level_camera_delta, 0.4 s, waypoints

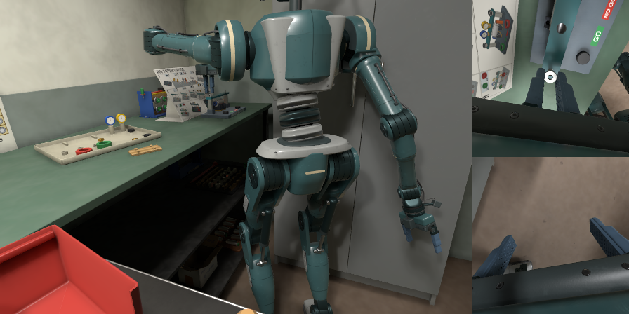R 662 687 856, 26 94 -23, 23 -29 -93, 110. L -134 142 1354, 0 100 0, 92 0 -40, 17. Base. Camera 1181, -2 34 94, 100 5 0

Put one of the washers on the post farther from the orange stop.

R499500500500500500500 L500504499500500500496 B500500500
